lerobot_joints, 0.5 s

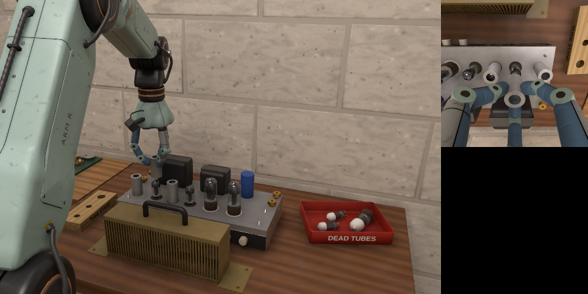R joints -15 22 87 -2 63 -45, 503 132 1040, 0 1 -100, 49 87 1, 19, tips 0 -17 145, 15 9 146, -16 10 146. Torso joints 264. Base. Camera -232 -325 1408, 87 34 -37, 37 -93 0
{"j1.pos": -14.6, "j2.pos": 21.9, "j3.pos": 86.7, "j4.pos": -2.1, "j5.pos": 63.0, "j6.pos": -45.3, "grip.pos": 14, "thumb_x.pos": 0.0, "thumb_y.pos": -16.9, "thumb_z.pos": 145.4, "index_x.pos": 14.8, "index_y.pos": 8.9, "index_z.pos": 145.9, "middle_x.pos": -15.9, "middle_y.pos": 9.9, "middle_z.pos": 145.9, "t1.pos": 264.4, "forward.pos": 0.0, "left.pos": 0.0, "turn_left.pos": 0.0}

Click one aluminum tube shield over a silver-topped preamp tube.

{"j1.pos": -14.8, "j2.pos": 24.5, "j3.pos": 90.2, "j4.pos": -2.3, "j5.pos": 56.8, "j6.pos": -44.9, "grip.pos": 27, "thumb_x.pos": 0.0, "thumb_y.pos": 18.1, "thumb_z.pos": 119.4, "index_x.pos": -28.2, "index_y.pos": -16.1, "index_z.pos": 100.9, "middle_x.pos": 26.2, "middle_y.pos": -15.0, "middle_z.pos": 101.8, "t1.pos": 264.5, "forward.pos": 0.2, "left.pos": 0.0, "turn_left.pos": 0.0}
